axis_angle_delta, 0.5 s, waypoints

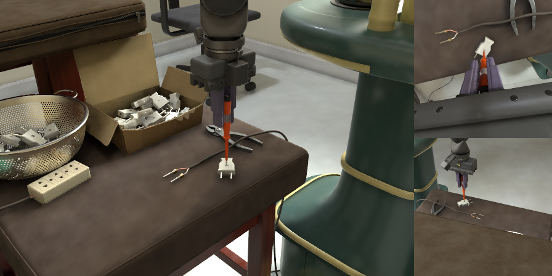R 89 395 112, 0 1 -100, -5 -100 -1, 14. Camera -411 885 464, 65 -58 -49, -68 -74 -2

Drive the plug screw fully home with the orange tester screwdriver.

position: -0.1 0.1 0.0; rotation: 0.00 0.00 1.00 11.1; gripper: 0.5
